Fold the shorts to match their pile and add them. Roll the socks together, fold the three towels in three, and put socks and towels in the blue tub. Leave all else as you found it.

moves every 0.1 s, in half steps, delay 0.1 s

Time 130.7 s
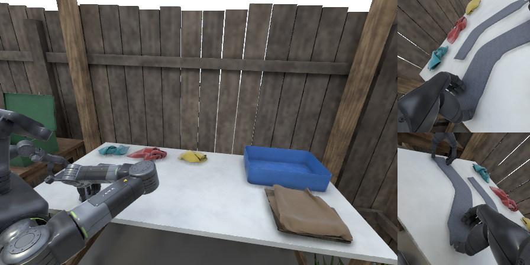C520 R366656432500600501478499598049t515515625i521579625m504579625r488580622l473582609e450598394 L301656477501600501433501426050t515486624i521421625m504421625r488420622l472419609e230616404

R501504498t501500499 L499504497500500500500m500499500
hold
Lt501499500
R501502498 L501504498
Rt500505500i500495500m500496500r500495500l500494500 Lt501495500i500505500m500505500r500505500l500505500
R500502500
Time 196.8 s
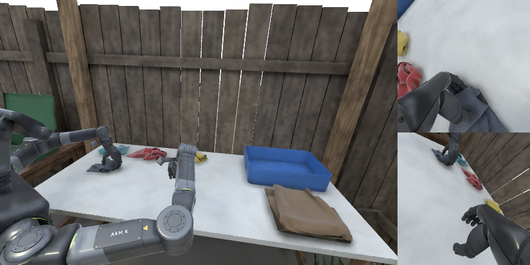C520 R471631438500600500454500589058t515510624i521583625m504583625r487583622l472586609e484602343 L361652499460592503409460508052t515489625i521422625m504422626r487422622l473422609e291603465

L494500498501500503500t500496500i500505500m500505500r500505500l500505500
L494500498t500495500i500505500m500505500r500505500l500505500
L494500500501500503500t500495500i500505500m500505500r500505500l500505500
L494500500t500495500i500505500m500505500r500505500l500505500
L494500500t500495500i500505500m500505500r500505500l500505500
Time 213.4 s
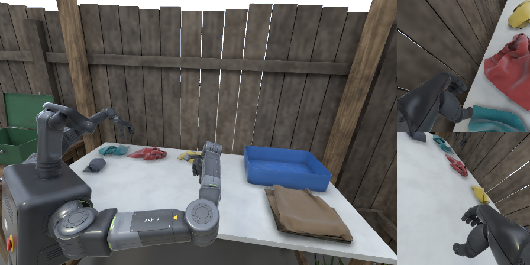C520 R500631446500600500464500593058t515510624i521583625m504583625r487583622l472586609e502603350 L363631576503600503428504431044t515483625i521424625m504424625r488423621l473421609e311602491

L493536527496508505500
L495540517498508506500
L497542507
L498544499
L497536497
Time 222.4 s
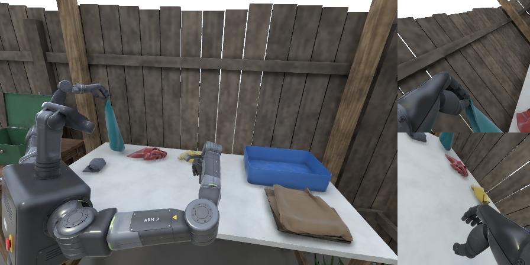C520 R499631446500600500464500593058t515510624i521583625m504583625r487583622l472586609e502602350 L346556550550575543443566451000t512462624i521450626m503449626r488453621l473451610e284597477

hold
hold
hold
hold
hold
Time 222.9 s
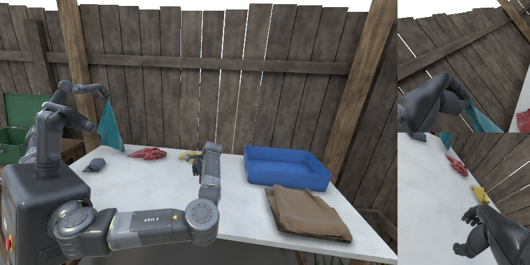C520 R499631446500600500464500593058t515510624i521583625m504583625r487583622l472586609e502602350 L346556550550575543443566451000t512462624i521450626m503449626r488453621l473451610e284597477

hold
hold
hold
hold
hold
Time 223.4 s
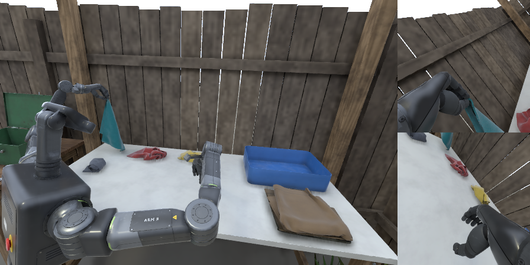C520 R499631446500600500464500593058t515510624i521583625m504583625r487583622l472586609e502602350 L346556550550575543443566451000t512462624i521450626m503449626r488453621l473451610e284597477

hold
hold
hold
hold
hold
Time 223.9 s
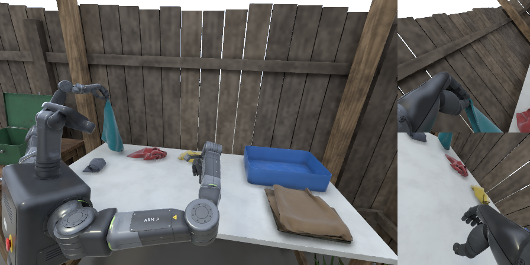C520 R499631446500600500464500593058t515510624i521583625m504583625r487583622l472586609e502602350 L346556550550575543443566451000t512462624i521450626m503449626r488453621l473451610e284597477

hold
hold
hold
hold
L503482488503502497500
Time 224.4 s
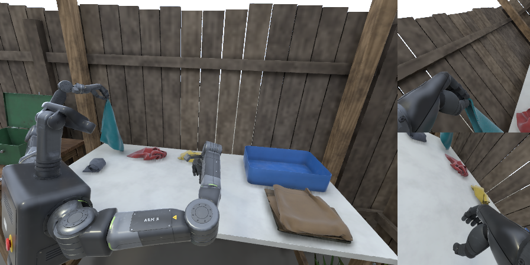C520 R499631446500600500464500593058t515510624i521583625m504583625r487583622l472586609e502602350 L346556550550575543443566451000t512462624i521450626m503449626r488453621l473451610e284597477

L504464480506502496500
L508446471508504490500
L515440465509506489500
L526446459508508490500
L534456454508508492500
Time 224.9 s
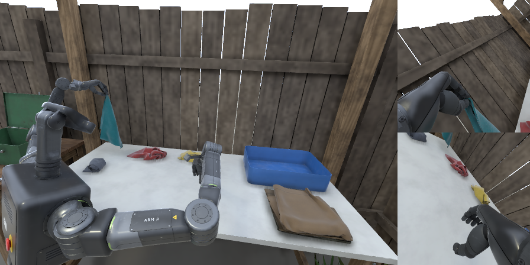C520 R499631446500600500464500593058t515510624i521583625m504583625r487583622l472586609e502602350 L348546544557569545446572457000t512462624i521450626m503449626r488453621l473451610e286595478

L549468451504510495500
L560474449502512494500e511488505
L574478448502514496500
L578482448502514496500
L580486449503514499500
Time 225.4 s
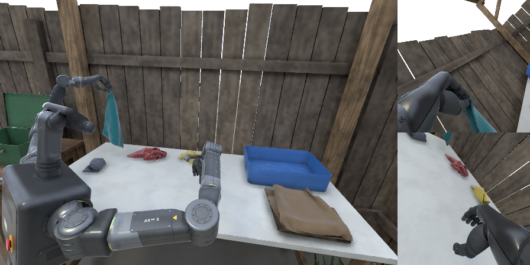C520 R499632446500600500464500593058t515510624i521583625m504583625r487583622l472586609e502603350 L363539532563565541446576464000t512462624i521450626m503449626r488453621l473451610e290592480

L574494453502512501500
L573496455500512500500
L572498458500514500500
L572498458499514502500e531486513
L572498458498514504500e532482511
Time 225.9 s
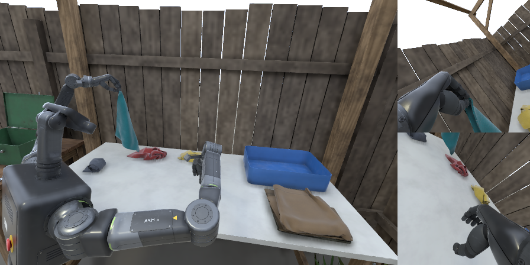C520 R500631446500600500464500593058t515510624i521583625m504583625r487583622l472586609e502603350 L382538521568565534442576471000t513462624i521450626m503449626r488453621l473451610e297590484

L572496456499514502500i498519491
L573500459499514502500
L577500461499514502500
L576502462499514502500
L574502462499514502500i497518492
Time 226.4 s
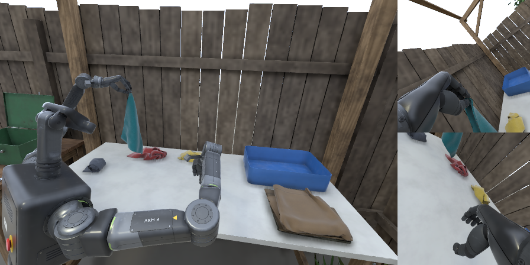C520 R500632446500600500464500593058t515510624i521583625m504583625r487583622l472586609e502603350 L401538511570567525437574477000t513462624i522450626m503449626r488453621l473451610e307586487

L574502462501514503500e546482508
L576502462501514503500
L576502462499512502500
L577506465499512502500
L578508468499514502500
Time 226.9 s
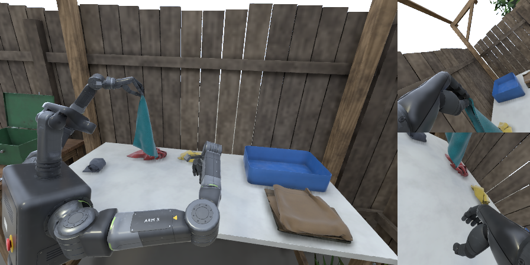C520 R500631446500600500464500593058t515510624i521583625m504583625r487583622l472586609e502602350 L421540502570569517433572484000t512462624i521450626m503449626r488453621l473451610e320582489

L576508469499514502500
L568508472499512502500
L555508477499508502500
L539506484500506500500e533492499
L519500491
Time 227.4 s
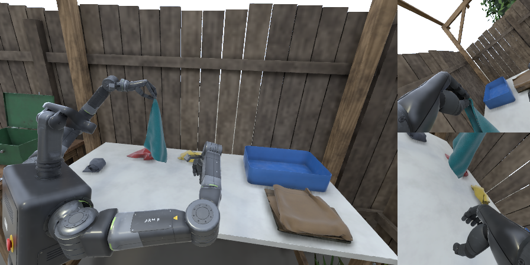C520 R500632446500600500464500593058t515510624i521583625m504583625r487583622l472586609e502603350 L438543495570571509430571491000t513462624i521450626m503449626r488453621l473451610e333581490

hold
L496496498
L496498498
hold
hold
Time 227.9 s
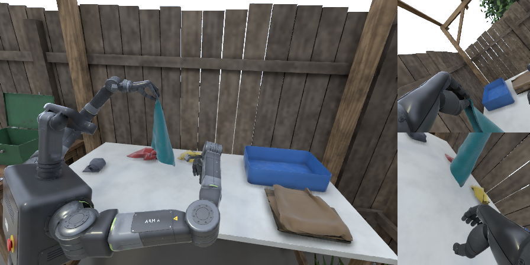C520 R500631446500600500464500593058t515510624i521583625m504583625r487583622l472586609e502603350 L440543495571570509430571492000t513462624i521450626m503449626r488453621l473451610e333580490

hold
L496498500
hold
hold
hold
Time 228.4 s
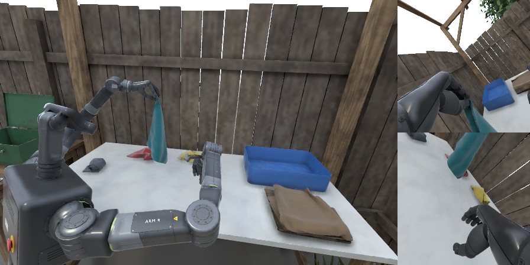C520 R500631446500600500464500593058t515510624i521583625m504583625r487583622l472586609e502603350 L440543495570570509430571492000t513462624i521450626m503449626r488453621l473451610e333581490

hold
hold
hold
B498495504
B495486512
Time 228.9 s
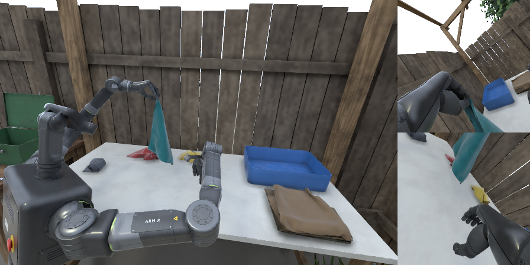C520 R500631446500600500464500593058t515510624i521583625m504583625r487583622l472586609e502603350 L440543495570570509430571491000t513462624i521450626m503449626r488453621l473451610e333581490

L500498494 B490476522
B487466531
B484458538
Lm501509495 B481450544
L502500501499500502500 B479444550
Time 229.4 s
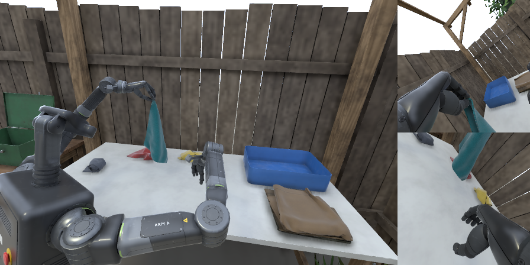C520 R499631445500600500457500590058t515510624i521583625m504583625r487583622l472586609e511603349 L436543488570570515431571486000t512462624i521450626m503449626r488453621l473451610e330580474

L501498498 B478439555
Li498519491 B477435558
B476434559
B476433559
Lt506472488 B477436557
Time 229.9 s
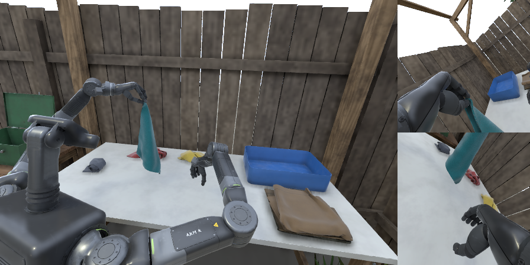C520 R500631442500600500440500580058t515510624i521583625m504583625r487583622l472586609e530603351 L429543472565571528435571472000t512462624i522450626m502449626r488453621l473451610e328581437

Li496517492 B479439555
B480444550
B481449545
B484458538
B487467531
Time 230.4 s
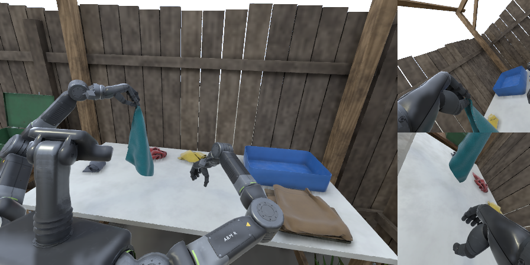C520 R502632439500600500425500566058t515510624i521583625m504583625r487583622l472586609e550603356 L426543454558571540442570459000t512461624i523451625m502449626r488453621l473451610e335581397

B491476522
B495486512
hold
L496498498
hold
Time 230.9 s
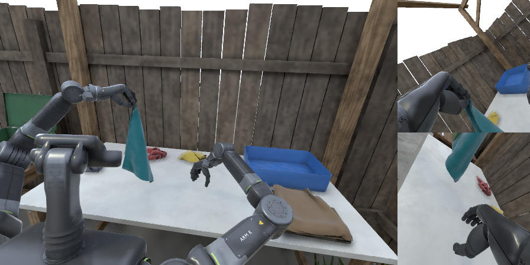C520 R502632439500600500421500561058t515510624i521583625m504583625r487583622l472586609e554603358 L426543450555571543444570456000t512461624i523451625m502449626r488453621l473451610e337581389

hold
hold
hold
hold
hold
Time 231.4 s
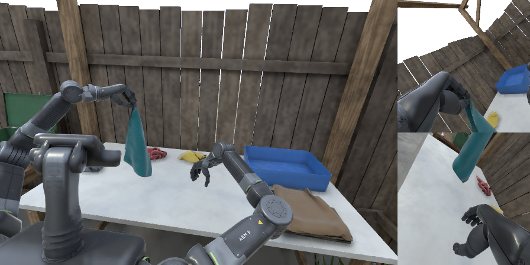C520 R502631438500600500421500562058t515510624i521583625m504583625r487583622l472586609e554603358 L426543449555571543444570456000t512461624i523451625m502449626r488453621l473451610e337580389

hold
hold
hold
hold
hold
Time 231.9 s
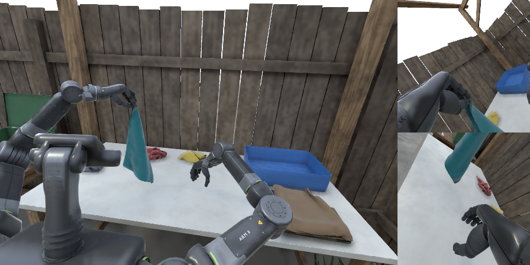C520 R502631438500600500421500562058t515510624i521583625m504583625r487583622l472586609e554603358 L425543449555571543444570456000t512461624i523451625m502449626r488453621l473451610e337580389

hold
hold
hold
hold
hold
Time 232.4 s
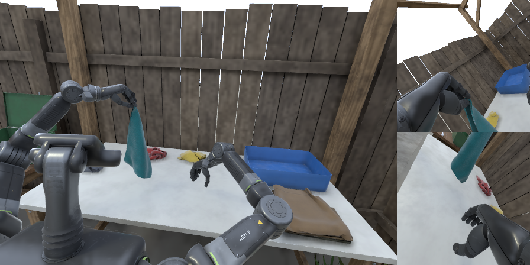C520 R502631438500600500421500562058t515510624i521583625m504583625r487583622l472586609e554603358 L425543449555571543444570456000t512461624i523451625m502449626r488453621l473451610e337580389

hold
hold
hold
hold
hold
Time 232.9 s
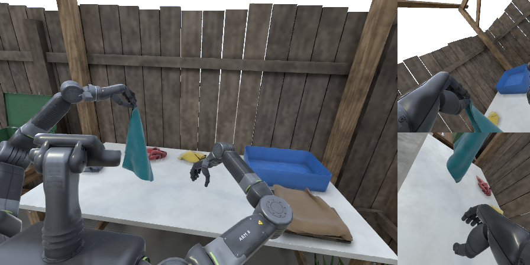C520 R502631438500600500421500562058t515510624i521583625m504583625r487583622l472586609e554603358 L425543449555571543444570456000t512461624i523451625m502449626r488453621l473451610e337580389

hold
hold
hold
hold
hold
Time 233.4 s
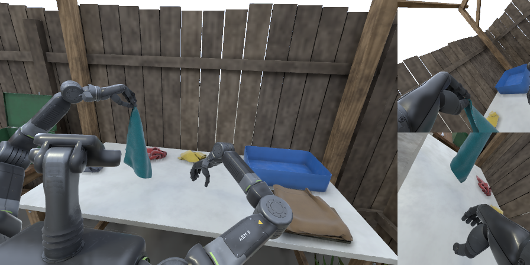C520 R502631438500600500421500562058t515510624i521583625m504583625r487583622l472586609e554603358 L425543449555571543444570456000t512461624i523451625m502449626r488453621l473451610e337580389

hold
hold
hold
hold
hold
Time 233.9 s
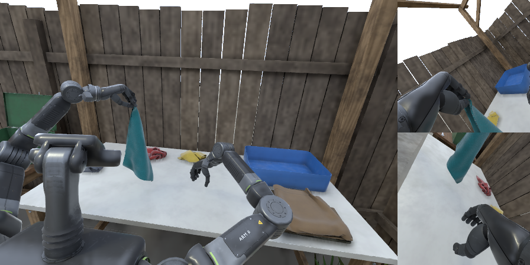C520 R502631438500600500421500562058t515510624i521583625m504583625r487583622l472586609e554603358 L425543449555571543444570456000t512461624i523451625m502449626r488453621l473451610e337580389

hold
hold
hold
hold
hold
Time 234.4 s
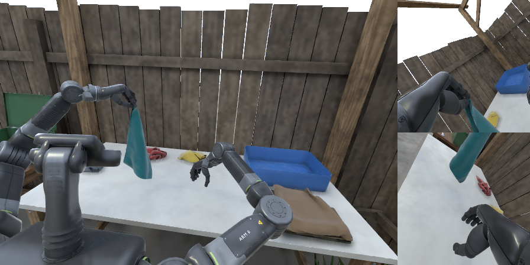C520 R502631438500600500421500562058t515510624i521583625m504583625r487583622l472586609e554603358 L425543449555571543444570456000t512461624i523451625m502449626r488453621l473451610e337580389

hold
hold
hold
hold
hold
